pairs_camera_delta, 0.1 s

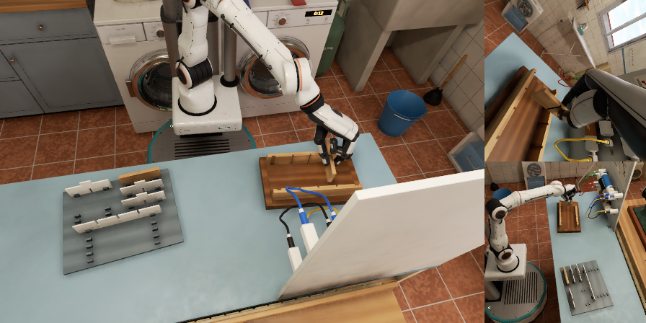R 268 -3 936, 0 85 53, 100 4 -6, 0, tips 21 54 176, 24 81 178, 9 61 97, -14 57 87, -28 53 81. Camera 1733, 5 -55 -84

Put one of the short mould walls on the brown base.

position x=+49 y=-2 z=+11 rotation rx=+0.2 ry=-1.4 rz=-4.8 thumb thumb_x=+3 thumb_y=+23 thumb_z=-8 index index_x=+3 index_y=-21 index_z=-9 middle middle_x=+0 middle_y=+0 middle_z=+0 ring ring_x=+0 ring_y=+0 ring_z=+0 little little_x=+1 little_y=+0 little_z=+0
